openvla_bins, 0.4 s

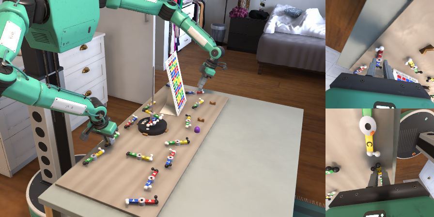R -228 139 1288, 12 66 74, -92 -21 34, 11. L 212 -131 1734, -39 83 40, 11 48 -87, 21. Base. Camera 770, 3 -88 -48

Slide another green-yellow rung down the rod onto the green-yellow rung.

129 113 120 128 129 129 1 128 128 128 128 128 128 48 128 128 128
